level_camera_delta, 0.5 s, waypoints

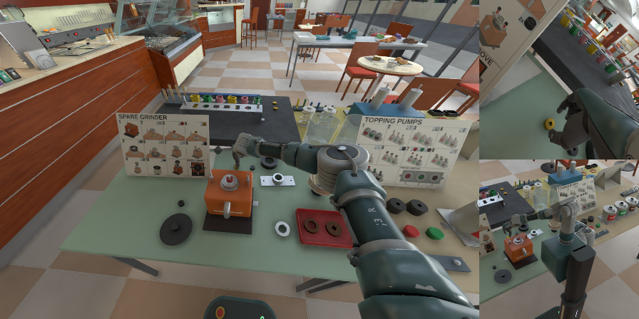R -17 588 550, -1 100 -1, -18 1 98, 22, tips 15 21 124, 15 73 126, 6 44 74, -10 40 66, -21 39 60. Base. Head 6 46. Camera 634, 0 72 69, 100 0 0

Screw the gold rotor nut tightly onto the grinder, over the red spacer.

R502536501500500500499t500500500i500500500m500500500r500500500l500499500
